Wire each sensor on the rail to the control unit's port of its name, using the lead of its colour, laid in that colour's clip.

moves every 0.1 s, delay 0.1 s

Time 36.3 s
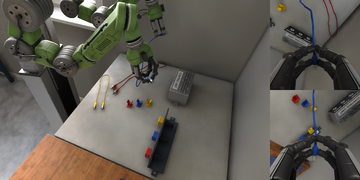C547 R516624381533594495583474550000t519496646i518508647m482511645r482488645e436614393 L535622462532594490492514599000t519504647i518494645m482488646r482511645e458613486

R505504491499499501500
R506504486499499501500e507498496
R503504486499499501500e503498496 L500500500
R498504489e500500498 L499500497
R496504491499499500500e498502498 L496501485499497502500
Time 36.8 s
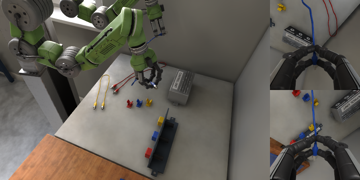C547 R519626375531595494582476552000t519496646i518508647m482511645r482488645e439614391 L535622462532594490492514599000t519504647i518494645m482488646r482511645e458613486

R495503492 L492501470497493504500
R495503492499499501500 L489503455496490505500
R494505489499499501500 L488505445495489506500
R491509479498498502500 L488505440494487506500
R486514470497497503500 L487505439493487506500
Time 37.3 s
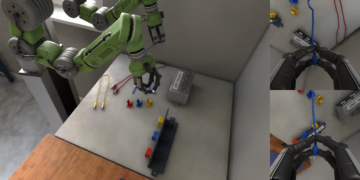C547 R516628370530595494581478554000t519496646i518508647m482511645r482488645e438615390 L531624444527596489478517596000t519504647i518494645m482488646r482511645e461612479

R481518462496496503500 L486505439493487505500
R476520458495496503500 L486505439492487505500
R473521456495496504500 L485505439491486505500
R473522456495495504500 L486505440491486504500
R474522456494495504500 L486505440491486504500
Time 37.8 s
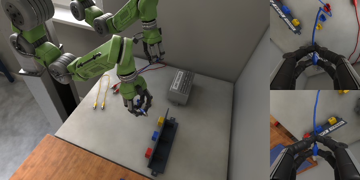C547 R506638349525596489578486561000t519496646i518508647m482511645r482488645e433619387 L524628411520596483453525584000t519504647i518494645m482488646r482511645e466613463

R476520456494496504500 L486506440492486504500
R482518461495497503500 L485511444495485504500
R488514468496497502500e500502494 L484516451499485504500
R493508483 L486520468504488505500
R496501496 L489522485508491506500
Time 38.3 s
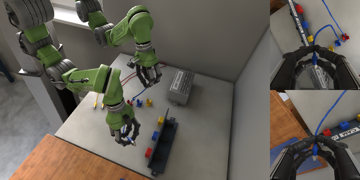C547 R496649327521596483574496568000t519496646i518508647m482511645r482488645e430623384 L517634380518596481430526566000t519504647i518494645m482488646r482511645e468616444

R499498502 L491520498510494505500
R500498503499500500500 L493521507510495505500
L494527515511493505500
Rt500537470 L496533522511491504500
L498532528509492502500
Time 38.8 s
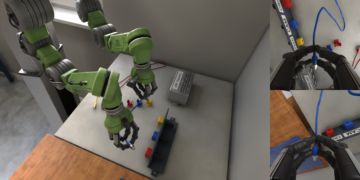C547 R495650326521596482573497568000t519496646i518508647m482511645r482488645e430622384 L513647379509600501419507558000t519504647i518494645m482488646r482511645e468612438

L501528533506493500500
L502525535504494499500
L502525536503494499500
L502524536503494498500
L503524535503494498500
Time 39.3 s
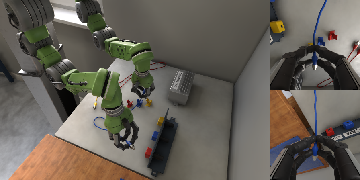C547 R495650326521596482573497568000t519496646i518508647m482511645r482488645e430623384 L513662395507599514412500547000t519504647i518494646m482488646r482511645e465622447

L503523532503494498500
L502521528503495499500
L501512518
L499504507501499500500
hold
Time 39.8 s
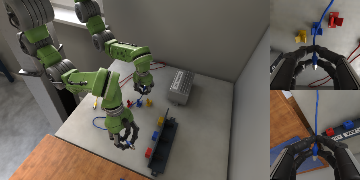C547 R495650325521596482573497568000t519496646i518508647m482511645r482488645e430623384 L515674411508598519408500539000t519504647i518494645m482488646r482511645e462631457

hold
hold
hold
hold
R500499502
hold
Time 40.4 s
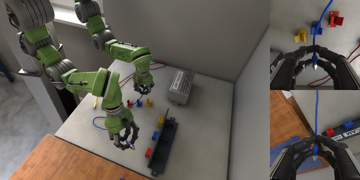C547 R495650326521596482573497568000t519496646i518508647m482511645r482488645e430623384 L515674411508598519408500539000t519504647i518494645m482488646r482511645e462631457

hold
hold
R499507502 L500507508
R499516502 L500516514
R499523501 L500521516
R499525501 L501520513
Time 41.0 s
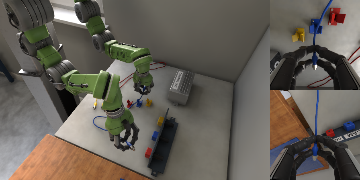C547 R495653326521596482573497568000t519497646i518508647m482511645r482488645e430624384 L515677413508598519408500539000t519504647i518494645m482488646r482511645e461633459

R499524501 L501520510
R499520501 L501518507
R499511501 L500510504
L500502502
hold
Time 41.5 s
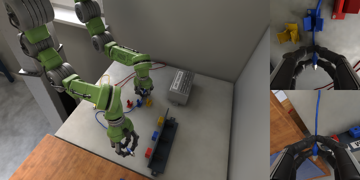C547 R495665326521596482573497568000t519497646i518508647m482511645r482488645e428629386 L516687418508598519408500539000t519504647i518494645m482488646r482511645e460636463

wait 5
L500499502
hold
hold
hold
L504497507500509500500
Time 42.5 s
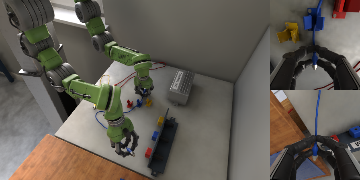C547 R495665326521596482573497568000t519497646i518508647m482511645r482488645e428629386 L516687418508598519408500539000t519504647i518494645m482488646r482511645e460636463

R499500503 L510494514500520500500
R501502510500496501500 L515493520499527500500
R503506519501492502500 L517494522498531501500
R506509527502489503500 L517494522498534502500
R507512533502486503500 L517495521499534502500
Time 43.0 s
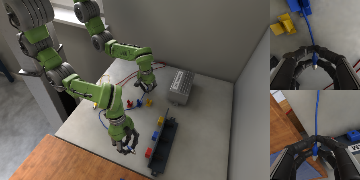C547 R496666330520597484569498572000t519497646i518508647m482511645r482488645e427629387 L522684425514598514428500570000t519504647i518494645m482488646r482511645e459638468

R508514536502484503500 L517495520499534502500
R508514537502483504500 L517496519499534503500
R508514537502484504500 L518495518499534503500
R508514536502484504500 L518496517500534504500
R511514529502486506500 L519497514500534505500
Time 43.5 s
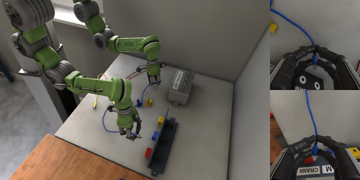C547 R500674348517598492546499589000t519497646i518508647m482511645r482488645e425630391 L532682435513599502484500599000t519504647i518494645m482488646r482511645e461638475

R515514520503490509500 L520498509501533506500
R516513508504494510500 L521499502502529507500
R515509498504498509500 L519500496502523507500
R509504496502500505500 L510500496502513504500
hold
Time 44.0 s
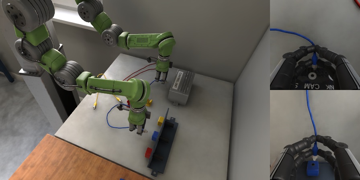C547 R508681357502600500532500595000t519497646i518508647m482511645r482488645e436629387 L543682438501600499538500592000t519504647i518494645m482488646r482511645e474631472

hold
L497498502499500499500i500548456
hold
hold
hold
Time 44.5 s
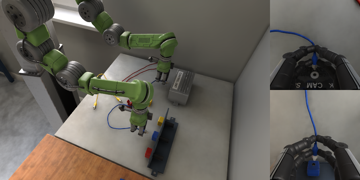C547 R508681356501600500532500595000t519497646i518508647m482511645r482488645e437628387 L543682437500600499542500591000t519504647i518494645m482488646r482511645e474631472

L500499500
L500499500
R499499500
L499499500
hold
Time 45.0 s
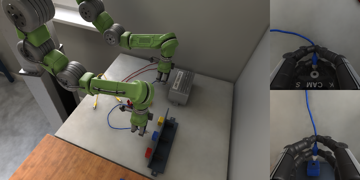C547 R509682356501600500532500595000t519497646i518508647m482511645r482488645e438628387 L543682437500600500542500591000t519504647i518494645m482488646r482511645e475630472

hold
hold
hold
hold
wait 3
R505500498 L505500499
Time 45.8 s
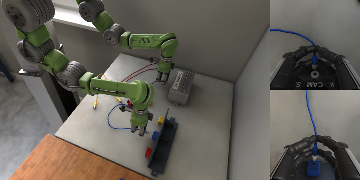C547 R509682356501600500532500595000t519497646i518508647m482511645r482488645e438628387 L543682437500600500542500591000t518504647i518494645m482488646r482511645e475630472

R510501495 L511500496
R512501495 L513500495
R510500496t500534472 L511500496
R505499498 L506499498
hold
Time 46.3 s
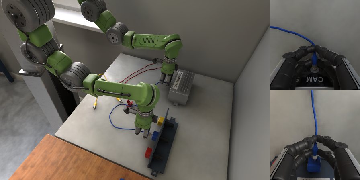C547 R513682354500600500532500595000t519499645i518508647m482511645r482488645e442628385 L548682434500600500542500591000t518504647i518494645m482488646r482511645e480627470

hold
hold
R505499499 L504499499
R508499497 L508499497
R511499496 L511499496
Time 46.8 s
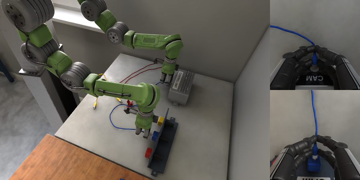C547 R514682354500600500532500595000t519498645i518508647m482511645r482488645e443627384 L549682434500600500542500591000t518504647i518494645m482488646r482511645e480626469

R513499495 L513499495
R513499495 L512499496
hold
hold
hold
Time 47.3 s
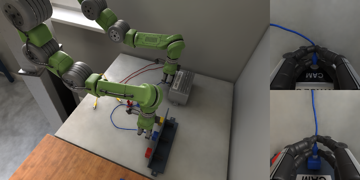C547 R515682353500600501532500595000t519498645i518508647m482511645r482488645e446627383 L550682434500600500541501591000t518504647i518494645m482489646r482511645e483624468

R507499497t500531476i500453459m500456465r500545465 L506500498t500466474i500545462m500546464r500456466
R505499498t500513490i500473481m500474484r500527484 L504500499t500484488i500525483m500528483r500474484
R503499499t500489500i500502497m500500499r500501499 L503500499t500508498i500496499m500501498r500500499
R502499499t500480502i500514500m500511501r500490501 L502500500t500517500i500484501m500490501r500511501
Rt499478503i500517501m500513502r500489501 Lt500518501i500481502m500488501r500512502
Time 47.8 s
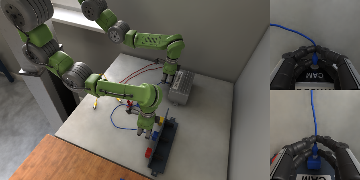C547 R515682353500600500532500595000t519494644i518508645m482512645r482486646e445627383 L551682433500600499542501591000t519508645i518493644m482487645r482513645e482625468

R501499500t500485502i500516502m500512502r500489501 L500500501i500481502m500488501r500512501
R498497501t500496501i500506501m500505501r500496501 L497497502t500504501i500493501m500495501r500505501
R495494502t500501500m500500499 L496494502t500499500i500499500m500499500
R493486503499500498500t500502500i500498500m500498500r500502500 L493485503499500498500i500503500m500502500
R491478505499500496500 L491476504498500496500r500499500
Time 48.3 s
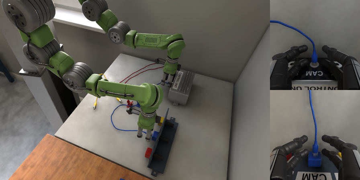C547 R516681353501600500532500595030t519477647i518523647m482523646r482477647e445627384 L551681434501600499542500591031t519523647i518476647m482476647r482524647e482625469

R486471507498500492500i500499500 L485470507497501493500r500498500
R481468511496501490500e469498514 L478468511496502490500e487508506
R482471523497504491500 L470471519497509489500e465520519
R488477535499507493500 L465477527499517490500
R496487544502510498500 L464487532503523494500
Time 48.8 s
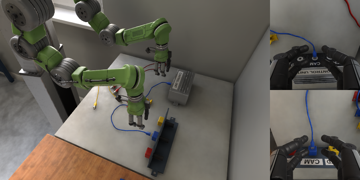C547 R508666360516599495535499594029t519477647i518522647m482522647r482478647e431626390 L540665440517598493550498587028t519522646i518478646m482478647r482522647e469632475

R500494547504511502500 L467492533506527496500
R486499545504510503500 L468496534508529496500
R467500540503508502500 L468497534508530496500
R454500530503506501500 L466496533507530495500
R451499520503504501500 L466495532506528495500
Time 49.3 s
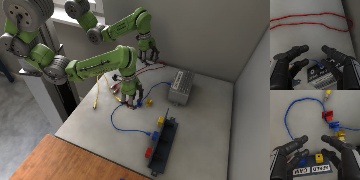C547 R499664383514599497551496586029t519477647i518522647m482522647r482478647e421628395 L523661457523597493585484550028t519522646i518478646m482478647r482522647e448638487

R456499515502503501500 L471496526504523495500
R467500513501502501500 L480498519503517496500
R482502507 L490500511502510498500
hold
R500501500501500501500
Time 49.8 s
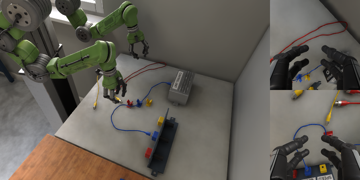C547 R482663389514599498555494584029t519477647i518522647m482522647r482478647e402627397 L512659468527596490595475520028t519522646i518478646m482478647r482522647e432638494

hold
hold
R499499500
L498500501
L498500501
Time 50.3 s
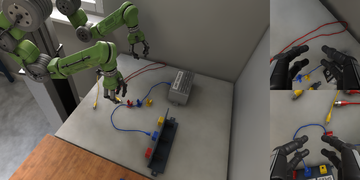C547 R482663389513599499555494583029t519477647i518522647m482522647r482478647e402627397 L512660467527596490595475520028t519522646i518478646m482478647r482522647e432638494

hold
hold
hold
B493503495
B481508485
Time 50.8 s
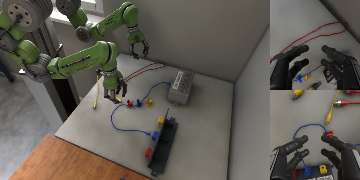C547 R482663389513599499555494583029t519477647i518522647m482522647r482478647e402627397 L512660468527596490595475520028t519522646i518478646m482478647r482522647e431638494

B468514475
B457519468
B449522462
B445524459
B445525458
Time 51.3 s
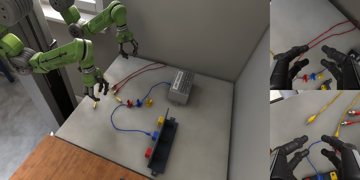C547 R456663394513599498564494577029t519477647i518522647m482522647r482478647e380627409 L494659468526596487596475509028t519522646i518478646m482478647r482522647e419638502

B450523461
B457519467
B467514475
B479509484
hold
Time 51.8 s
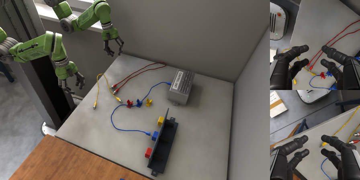C547 R428663403512599496573494568029t519477647i518522647m482522647r482478647e354627428 L475659473524596484597475497028t519522646i518478646m482478647r482522647e404638515

hold
hold
hold
hold
hold
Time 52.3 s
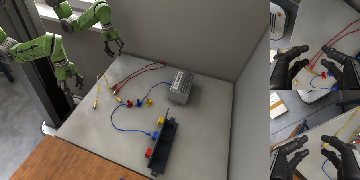C547 R428664402512599496573494568029t519477647i518522647m482522647r482478647e352627429 L475660471524596484597476497028t519522646i518478646m482478647r482522647e403638516

hold
hold
hold
hold
L501503488499504501500
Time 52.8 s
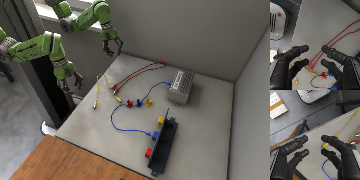C547 R427663403512599496573494568029t519477647i518522647m482522647r482478647e352627430 L474660472524596484597475497028t519522646i518478646m482478647r482522647e403638516

L501507475498509501500
L501510465497513501500
L501512458496516502500
L502513454496517502500
L502513452496517502500
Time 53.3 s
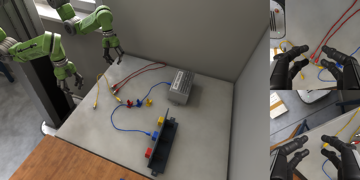C547 R427663403512599496573494568029t519477647i518522647m482522647r482478647e352627430 L475665455517596476595478477028t519522646i518478646m482478647r482522647e409640512

L502513452496517503500
L502513454496517503500
L502511462497515502500
L501508471498511502500
L500503484498506501500
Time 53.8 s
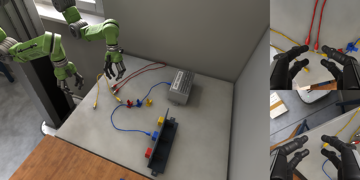C547 R428664403512599496573494568029t519477647i518522647m482522647r482478647e352627430 L477672431504595468586481452028t519522646i518478646m482478647r482522647e420639501

L499500495
hold
hold
hold
hold
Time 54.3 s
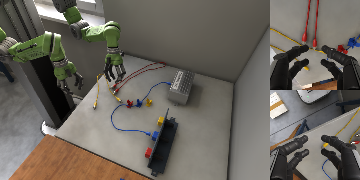C547 R427663403512599496573494568029t519477647i518522647m482522647r482478647e351627430 L476672428502594467584480449028t519522646i518478646m482478647r482522647e422638499

L501500501
hold
hold
hold
L501507499506501500500
L504514497513502500500
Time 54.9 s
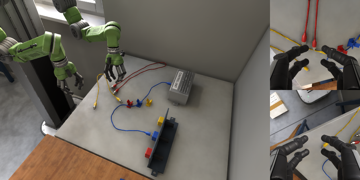C547 R427663403512599496573494568029t519477647i518522647m482522647r482478647e352627430 L477672429502594467584480449028t519522646i518478646m482478647r482522647e422638499

L505517495516502501500
L505518495516501501500
L504520496515500500500
L503521498513500500500
L501520499508500500500
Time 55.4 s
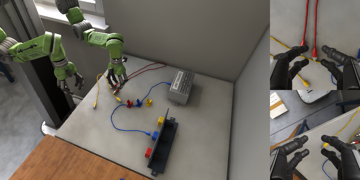C547 R428664403512599496573494568029t519477647i518522647m482522647r482478647e352627430 L480682427500600493583496444028t519522646i518478646m482478647r482522647e429634488

L500517500
L499510501
hold
hold
hold
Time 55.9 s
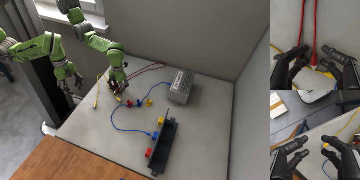C547 R427663403512599496573494568029t519477647i518522647m482522647r482478647e351627430 L480689427500600500583500444028t519522646i518478646m482478646r482521646e430633485

Lt500498500i500502500m500502500r500498500
Lt500495500i500504500m500504500r500496500
hold
Lt500495500i500504500m500504500r500496500
Lt500495500i500504500m500504500r500496500
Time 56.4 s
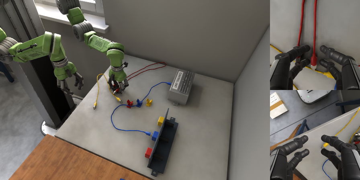C547 R427663403512599496573494568029t519477647i518522647m482522647r482478647e352627430 L480689427500600500583500444020t519518646i518481646m482481646r482519646e430633485

Li500504500m500504500r500496500
Lt500496500i500504500m500504500r500496500
Lt500496500i500504500m500504500r500496500
Lt500496500i500504500m500504500r500496500
Lt500496500i500504500m500499500r500501500
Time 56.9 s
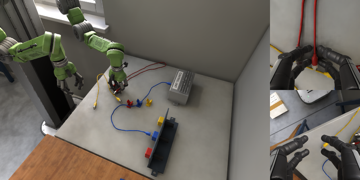C547 R427663403512599496573494568029t519477647i518522647m482522647r482478647e352627430 L480689427500600500583500444009t519511646i518487646m482485646r482514646e430633485

Lt500496500i500504500
Lt500496500i500504500m500499500r500501500
Lt500496500i500504500
Lt500495500i500505500
Lt500495500i500505500
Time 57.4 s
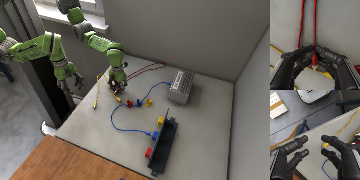C547 R427663403512599496573494568029t519477647i518522647m482522647r482478647e352627430 L480689426500600500583500444001t519507647i518490647m482485646r482515646e430633485

Lt500494499i500506499
Lt500484491i500523488m500521491r500479491
Lt500470480i500542470m500540475r500460475
R500500501 L499501502t500460467i500552451m500550458r500450458
R504501505500503499500 L500490503499499500500t500461469i500552452m500549459r500451459
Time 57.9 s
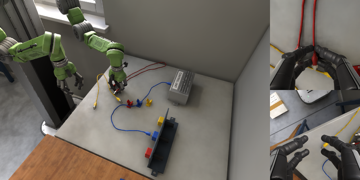C547 R427663403512599496573494568029t519477647i518522647m482522647r482478647e352627430 L480689427500600501583500444000t518505647i518491647m482488645r482512645e430633485

R509501509501507499500 L503476506499497500500m500548460r500452460
R514502513501511498500 L511464514497489501500t500466474i500546459m500545464r500456465
R517503516501513497500 L518459523495481501500t500466473i500546458m500545463r500456464
R521504519501515496500 L523458529494476501500t500465472i500547457m500546462r500456463
R523505521501517496500 L526457531494474500500t500464471i500548456m500546460r500455461
